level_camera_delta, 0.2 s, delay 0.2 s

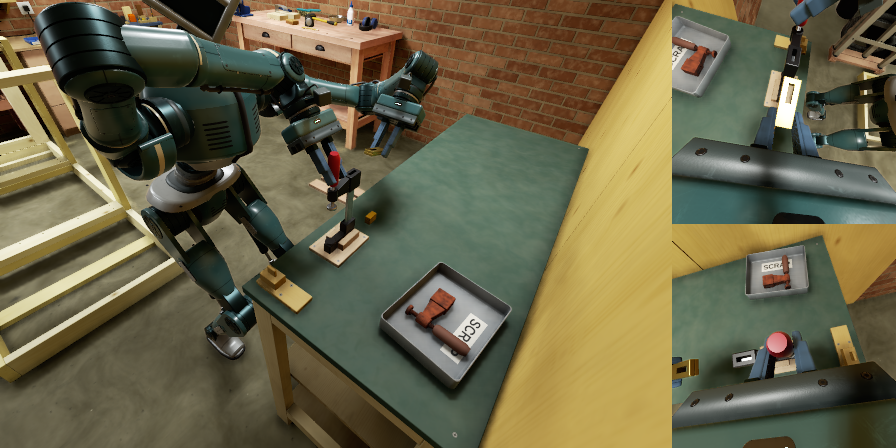R 13 339 537, 49 77 -41, -63 -1 -78, 24. L 121 354 681, -42 74 -52, -78 0 62, 22. Base. Camera 568, 3 66 75, 100 -4 0

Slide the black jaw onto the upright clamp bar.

R498559501501500500477 L500499500500500500478
